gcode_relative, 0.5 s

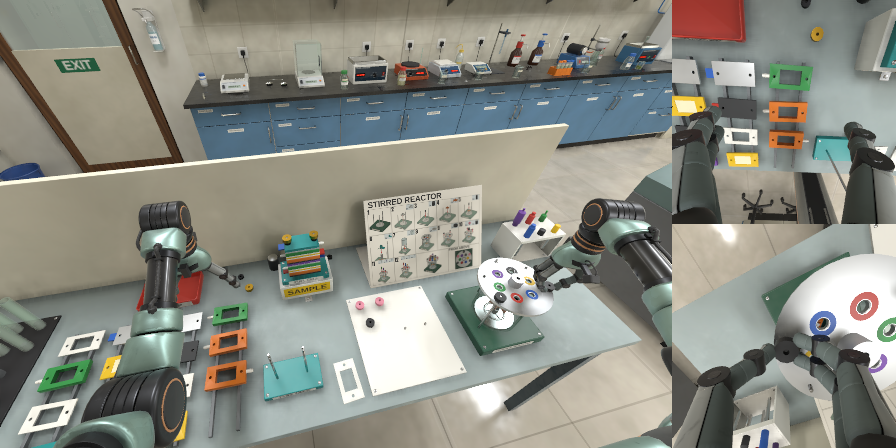R 430 -657 193, 0 0 -100, 37 93 0, 17, tips 0 -17 145, 12 18 147, -12 17 146. L 603 217 203, 0 0 -100, 0 -100 0, 126, tips 0 75 145, 12 -74 147, -12 -74 147. Base. Head -12 42. Camera 136 -20 795, 72 -16 -67, -21 -98 0

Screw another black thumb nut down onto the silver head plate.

T1 G91 G1 X-1.1 Y2.7 Z-0.2 A-0.2 B-0.1 C-59.7 S1.6
T1 M100 (thumb) 0.0 1.0 -0.5
T1 M100 (middle) 0.0 -1.1 -0.6
